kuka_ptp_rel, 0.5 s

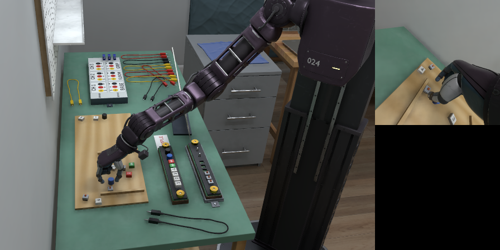R joints 16 30 0 63 7 -50 39, 497 -448 54, 1 0 -100, 74 -68 0, 17, tips 13 18 104, 12 61 105, 5 36 62, -8 34 55, -18 33 50. Torso joints 781. Base. Camera 1223 225 896, -73 -42 -54, -54 84 7

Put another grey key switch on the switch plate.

PTP_REL {A1 -0.36, A2 0.04, A3 0.10, A4 0.54, A5 0.01, A6 -0.22, A7 0.11}
GRIP(16.9)
